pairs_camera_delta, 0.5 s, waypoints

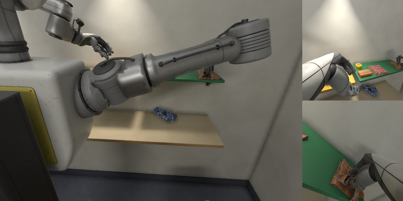R 347 -168 944, 24 75 62, 25 -66 70, 6, tips 18 47 133, 27 56 136, 6 82 135, -12 85 132. L -216 -235 779, 64 63 44, -7 62 -78, 42, tips 14 -22 134, 25 -80 136, 6 -80 135, -11 -80 131. Base. Camera 622, 2 -91 -42

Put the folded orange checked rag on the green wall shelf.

R: position x=+2 y=+0 z=+0 grip=+28 thumb thumb_x=-5 thumb_y=-26 thumb_z=+1 index index_x=-5 index_y=+24 index_z=-3 middle middle_x=+0 middle_y=-10 middle_z=+0 ring ring_x=+0 ring_y=-11 ring_z=+0 | L: position x=+0 y=-1 z=+0 rotation rx=+0.0 ry=-0.1 rz=+0.3 grip=+1 thumb thumb_x=+0 thumb_y=+0 thumb_z=+1 index index_x=+0 index_y=+0 index_z=+0 middle middle_x=+0 middle_y=+0 middle_z=+0 ring ring_x=+0 ring_y=+0 ring_z=+0 | base forward=+0 left=+0 turn_left=+0.0
